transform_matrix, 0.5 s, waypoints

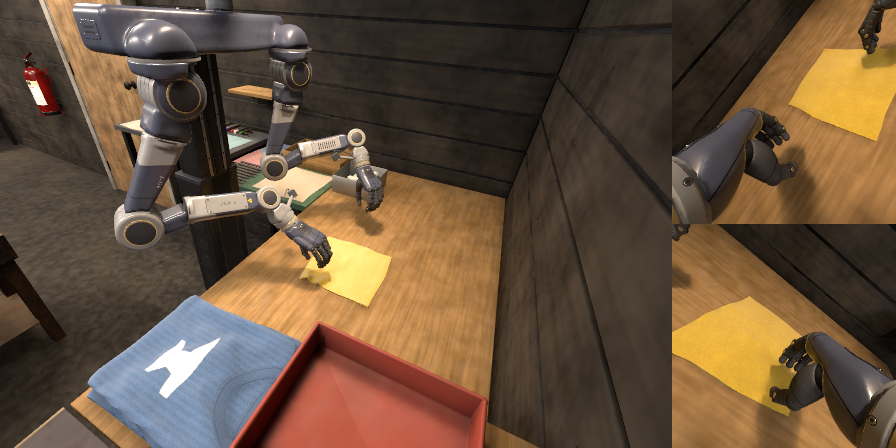R 315 -21 859, 10 12 -99, 98 15 12, 40, tips 15 20 124, 21 74 125, 4 75 125, -12 75 122, -28 76 110. L 348 268 910, -2 -4 -100, -89 46 0, 35, tips 15 -22 124, 21 -71 125, 4 -72 125, -13 -73 122, -27 -74 109. Base. Camera 674 -651 1469, -36 75 -55, 89 46 5
right matrix: -0.166 0.981 0.104 0.315 0.981 0.154 0.117 -0.021 0.098 0.122 -0.988 0.859; gripper: 0.040; thumb: 0.015 0.020 0.124; index: 0.021 0.074 0.125; middle: 0.004 0.075 0.125; ring: -0.012 0.075 0.122; little: -0.028 0.076 0.110
left matrix: -0.463 -0.886 -0.021 0.348 -0.885 0.463 -0.041 0.268 0.046 -0.001 -0.999 0.910; gripper: 0.035; thumb: 0.015 -0.022 0.124; index: 0.021 -0.071 0.125; middle: 0.004 -0.072 0.125; ring: -0.013 -0.073 0.122; little: -0.027 -0.074 0.109
base: 0.000 0.000 0.000

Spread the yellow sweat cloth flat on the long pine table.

right matrix: -0.125 0.984 0.123 0.322 0.985 0.108 0.138 -0.063 0.122 0.138 -0.983 0.838; thumb: 0.015 0.019 0.125; index: 0.021 0.075 0.125; little: -0.028 0.075 0.110
left matrix: -0.351 -0.936 -0.022 0.334 -0.934 0.351 -0.069 0.228 0.072 -0.004 -0.997 0.895; gripper: 0.041; thumb: 0.015 -0.019 0.124; index: 0.021 -0.074 0.125; middle: 0.004 -0.075 0.125; ring: -0.013 -0.074 0.122; little: -0.027 -0.078 0.109
